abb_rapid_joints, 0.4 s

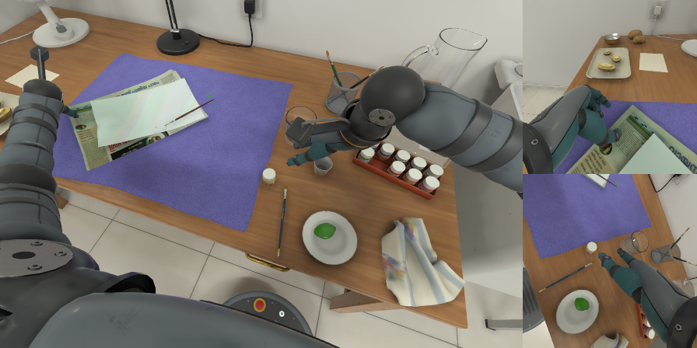R joints 81 27 -77 111 73 -90 45, 379 -18 884, -28 -23 -93, 76 54 -36, 48, tips 69 88 87, 35 146 93, 6 155 100, -23 148 93, -49 124 82. L joints 31 56 -2 41 9 -56 101, 406 724 791, 47 23 -85, 44 -90 0, 30, tips 15 -18 124, 15 -82 126, 6 -43 74, -10 -40 66, -22 -39 60. Torso joints 653. Camera 120 25 1280, 50 17 -85, 32 -95 0
T_ROB_R: MoveAbsJ [81.1,27.2,-77.5,111.1,72.8,-90.4,45.4], vmax, fine, tool0;
T_ROB_R: g_MoveTo 47.9;
T_ROB_R: Set_thumb [68.5,87.8,86.8];
T_ROB_R: Set_index [34.6,146.0,93.4];
T_ROB_R: Set_middle [5.8,155.4,99.9];
T_ROB_R: Set_ring [-22.9,147.8,93.1];
T_ROB_R: Set_little [-49.1,123.9,81.7];
T_ROB_L: MoveAbsJ [31.1,56.1,-1.5,40.9,9.3,-55.9,101.2], vmax, fine, tool0;
T_ROB_L: g_MoveTo 30.2;
T_ROB_L: Set_thumb [14.7,-17.5,124.4];
T_ROB_L: Set_index [14.5,-82.0,125.7];
T_ROB_L: Set_middle [6.0,-43.3,74.3];
T_ROB_L: Set_ring [-10.2,-40.4,66.4];
T_ROB_L: Set_little [-21.6,-39.1,60.0];
Set_torso [653.4];

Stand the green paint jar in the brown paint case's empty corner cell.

T_ROB_R: Set_thumb [68.3,87.8,86.9];
T_ROB_R: Set_index [34.2,145.3,94.0];
T_ROB_R: Set_middle [5.5,157.0,98.0];
T_ROB_R: Set_little [-48.9,123.6,81.8];
T_ROB_L: MoveAbsJ [31.6,55.3,-2.0,39.0,8.6,-54.3,101.5], vmax, fine, tool0;
T_ROB_L: g_MoveTo 11.2;
T_ROB_L: Set_thumb [14.9,-28.3,124.4];
T_ROB_L: Set_index [14.7,-66.2,125.7];
T_ROB_L: Set_middle [6.0,-43.3,74.7];
T_ROB_L: Set_ring [-10.3,-40.3,66.9];
T_ROB_L: Set_little [-20.8,-39.0,60.2];
